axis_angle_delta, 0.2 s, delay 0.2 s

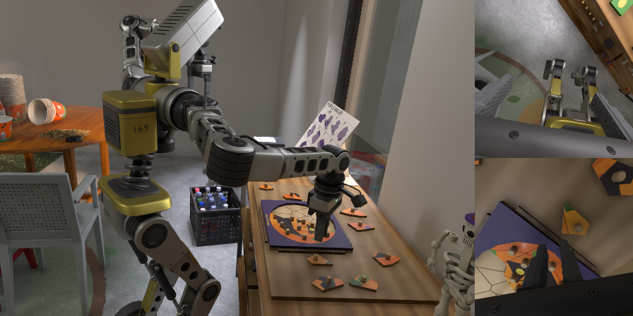R 225 -531 71, 0 0 -100, -95 -30 0, 18. L 287 184 310, 0 0 -100, 0 -100 0, 110. Base. Camera -435 -987 549, 59 73 -34, 79 -61 6

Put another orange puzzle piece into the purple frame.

right position: -6.1 -7.5 -0.1; rotation: -0.04 -0.05 1.00 3.0
left position: 0.0 0.0 0.0
base: 0.0 0.0 0.0
